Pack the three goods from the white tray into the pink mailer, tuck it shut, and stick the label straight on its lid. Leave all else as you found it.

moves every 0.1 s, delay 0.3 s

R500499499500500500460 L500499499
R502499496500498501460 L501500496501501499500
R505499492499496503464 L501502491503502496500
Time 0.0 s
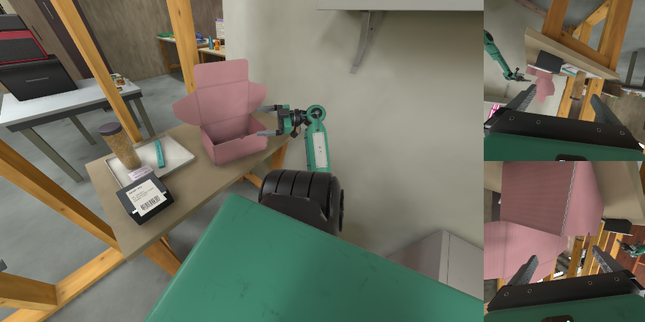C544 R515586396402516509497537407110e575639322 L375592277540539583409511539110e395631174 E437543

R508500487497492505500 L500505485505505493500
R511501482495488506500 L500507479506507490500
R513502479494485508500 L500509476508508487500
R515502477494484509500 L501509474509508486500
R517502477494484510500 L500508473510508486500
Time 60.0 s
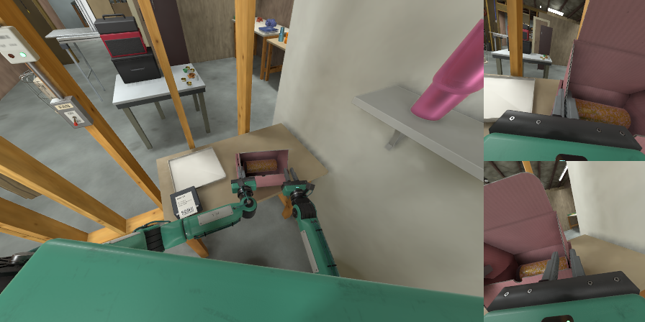C550 R557657366486501599598512514022e577657219 L498662373486504599599497514002e421648282 E507550

R507495485487492513500
R507494485488492512500
R507494484488492512500
R507494484487492512500
R507494485487492512500
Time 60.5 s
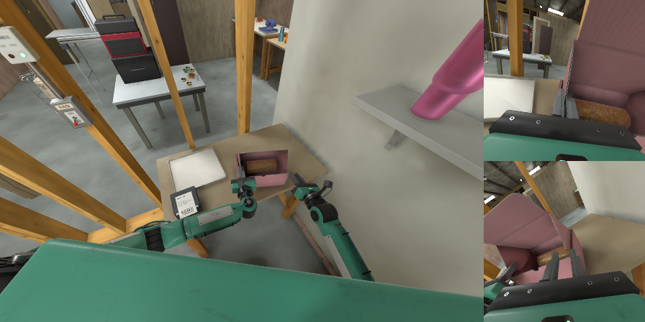C550 R561654358469519593590538522022e601650217 L498662373486504599599497514002e421648282 E507550

R505491486487493513540
R502486489486496513540
R495479495486500511530
R488472503486505509500
R482467509486509508500
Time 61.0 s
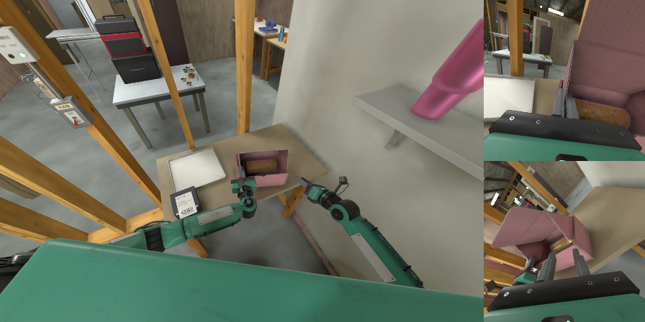C550 R563650351452531582575563520056e623637219 L498662373486504599599497514002e421648282 E507550

R481465512486512507500
R481465512486512506500
R482465512486512506500
R482464511486513507500
R481465511486513507500
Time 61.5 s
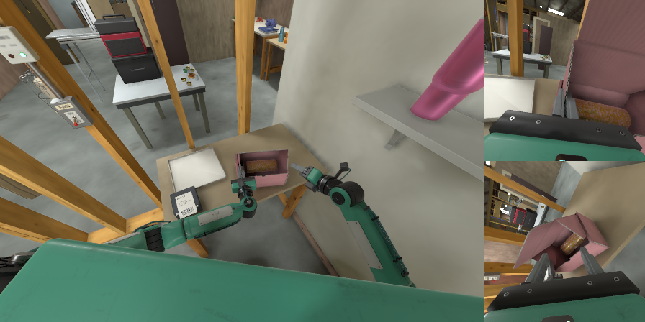C550 R556634355459545579565575491064e607648232 L498662373486504599599497514002e421648282 E507550

R480467511487513506500
R480472511488513506500
R480478511489514506500
R480484511490516505500
R479487511490516505500
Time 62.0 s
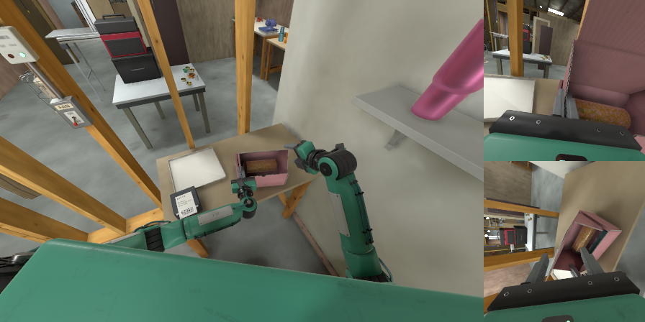C550 R546617361470559575549577459064e588649259 L498662373486504599599497514002e421648282 E507550

R479490512491516505500
R483492510493514504500
R491496504496508502500
R498498500
hold
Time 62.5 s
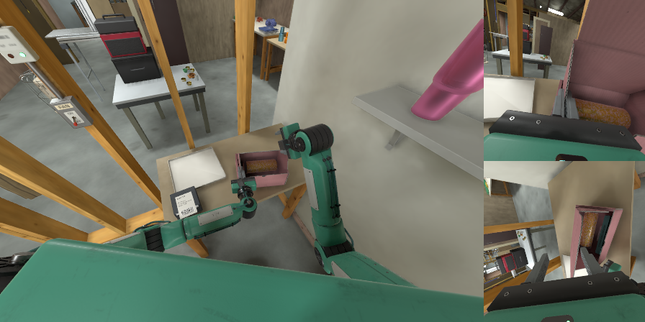C550 R536611368484570570527571435064e569645276 L498662373486504599599497514002e421648282 E507550

hold
R492497504497507502500
R484494510494513504500
R481497514494513503500
R486504516495510502500
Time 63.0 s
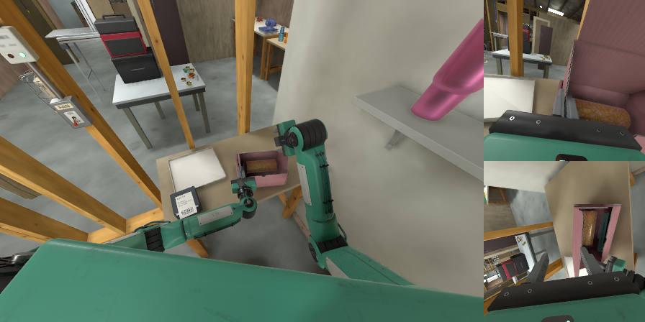C550 R534610369487572568521569431064e566644279 L498662373486504599599497514002e421648282 E507550

R493512519497506502500e493494508
R497517519498502501500
R500523507495500500500
R501526494492500499500
R502529486489500499500
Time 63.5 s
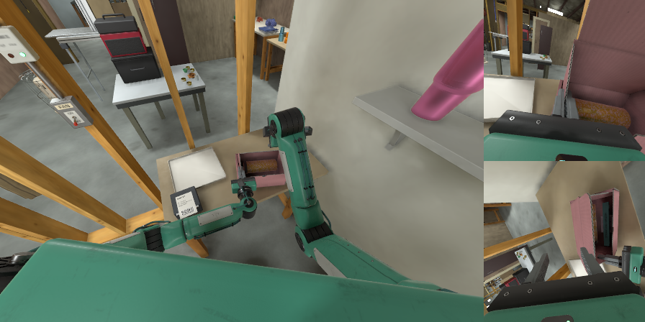C550 R528614378494577563507564423064e558639285 L498662372486504599599497514002e421648282 E507550

R502529485489500499500
R501532489490500499500
R501534493491500499500
R500533498490500499500e502502498
R500531501489500499500
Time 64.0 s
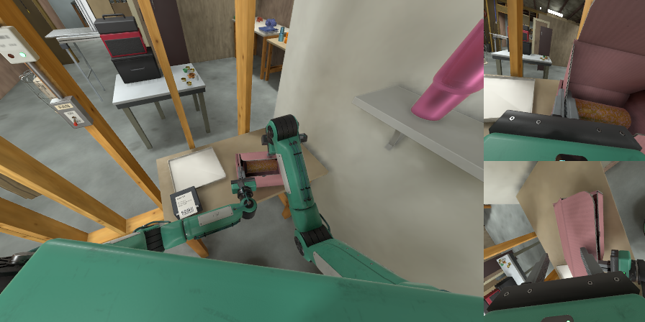C550 R528629374495587549509549413064e557642281 L498663373486503599599497514002e421648282 E507550

R500527508488500499500
R500524513487500499487
R500521514490500499500
R500517513494500499500
R500514508
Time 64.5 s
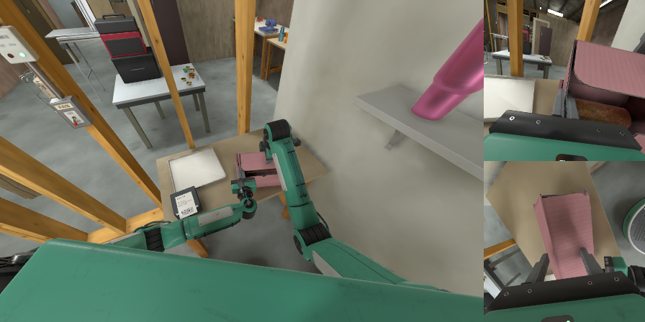C550 R528643377497595530509530405061e555639285 L498663373486504599599498514002e421648282 E507550

R500510503498500500500
R501506500
R501505500499500500497 L500499499499500500522
R501505500499500500508
hold
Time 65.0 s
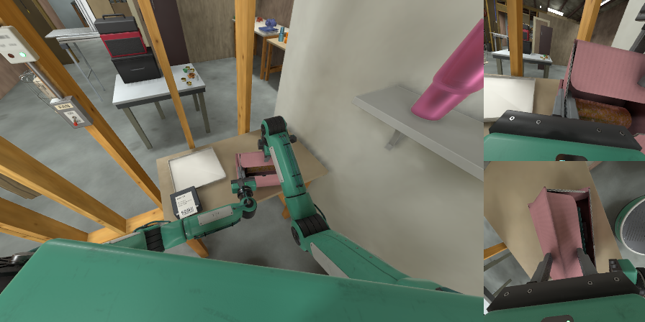C550 R527647381498597525510525404050e554637288 L498663373486504599599498514002e421648282 E507550

R501504500499500500490
R501504500499500500509 L501500498
L502499490
L503499482
L502499486
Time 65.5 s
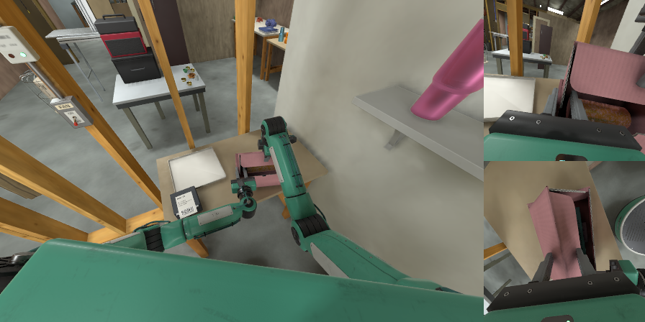C550 R528647381498597525510525404042e554637288 L498663373486505599599498514024e421648282 E507550

hold
L500499499
hold
R500499499500500500500
hold
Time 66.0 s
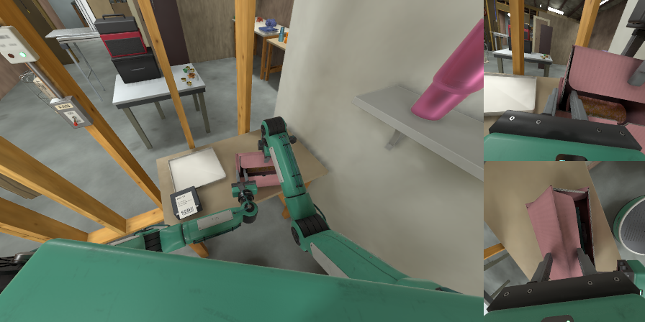C550 R528648381498597524510524403050e554637288 L499662368486505599599498514024e421649279 E507550

hold
hold
hold
L501499491
L502498481
L502498468499500502500
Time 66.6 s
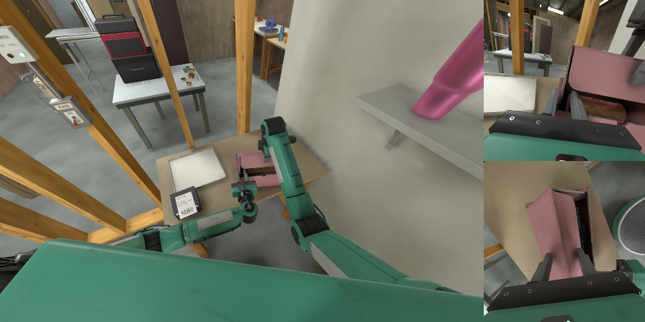C550 R527648380498597523510523403050e554637288 L499662368486505599599498514024e421649279 E507550

R500500500 L500499460499500505500
R500503498504500501500 L492500462498500511500e487502485
R500507496508500501500 L484501470497500515500e481499491
R501512494513500501500 L480502475496500517500e480498492
R501515493516500502500 L480503477495500518500e481498491
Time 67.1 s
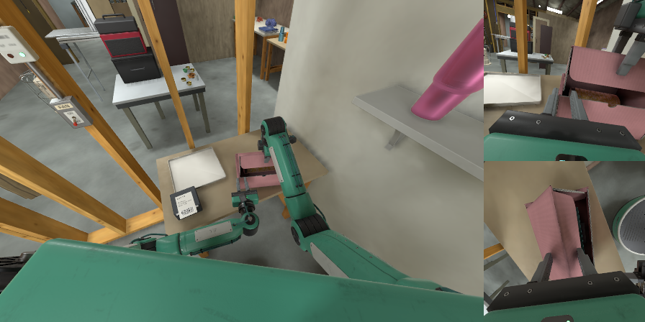C550 R527648380497597525510525404049e554637287 L498662352486506599599506514024e417652271 E507550

R501516492517500502500 L480502477495499518500e482497492
R500516493517500502500 L480502478496499518500
R500516495516500502500 L480503478496500518500
R500514496513500502500 L479503478495500518500
R500507496502499500500 L480502478495500518500
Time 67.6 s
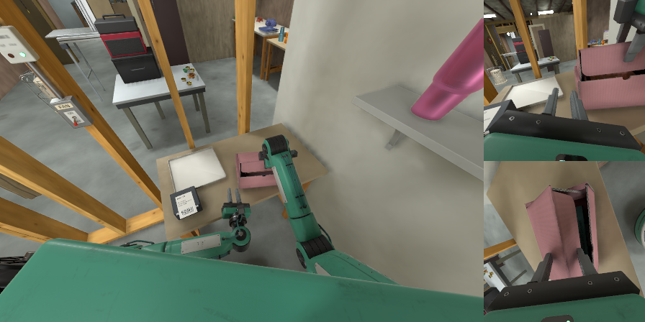C550 R528655377495587549509549413049e559648271 L488663340483509598591539512024e406650267 E507550

R501501497492499499503 L480502478495499518500
R500498498487499499500 L479503479496499518500e484494494
R501498496485500498511 L479502479496500517500
R501499494485500498500 L479502479495500517500
R501499493487500499520 L479502479495500518500
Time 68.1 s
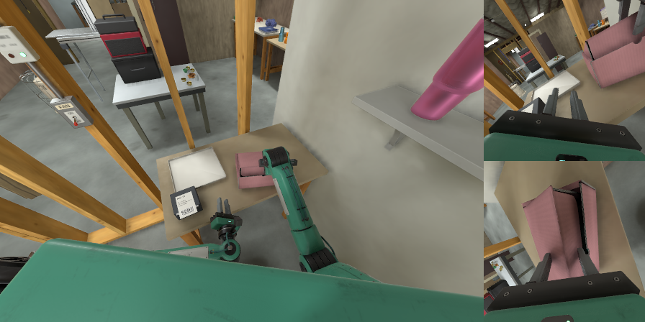C550 R528658375494587549510549413055e559649268 L477665328479512597573567508024e397647262 E507550

R502502489490500499500 L478503480496500518500
R502505487 L477503481495500518500e483493487
R502509488498500500500 L476503483495499518500e483493481
R502513491 L475503484495500517500e483492484
R501515494 L475503486495500517500e482489491
